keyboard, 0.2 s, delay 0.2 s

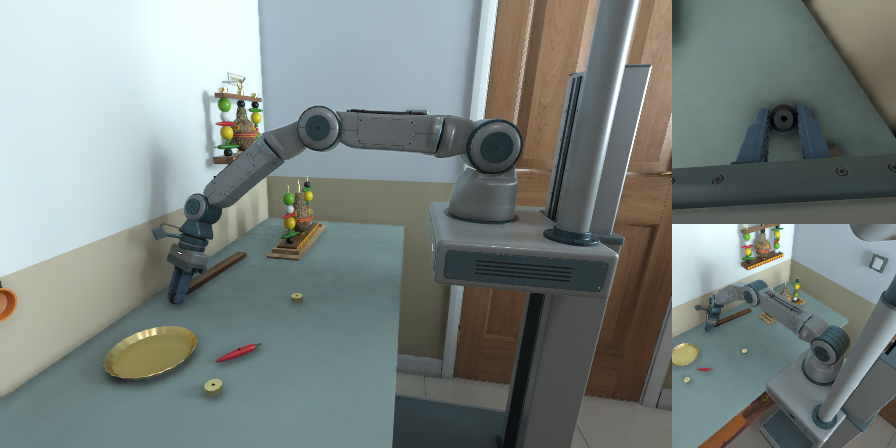R -391 418 781, -28 91 -32, -75 0 66, 25. Base. Camera 434, 0 28 96, 100 -1 0

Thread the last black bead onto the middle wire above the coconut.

> d28 r34 w30 x6
